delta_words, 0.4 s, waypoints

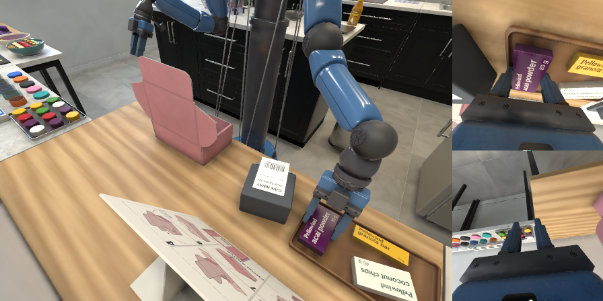R -366 310 928, -30 88 -37, 79 1 -61, 30. L 233 464 252, -22 94 -27, 78 1 -62, 58. Base. Camera 1293, 1 68 74, 100 -2 0

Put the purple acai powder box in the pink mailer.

R right 1 near 1 tipaway 0 L right 3 up 19 away 4 tipright 1 close 3 B500500500
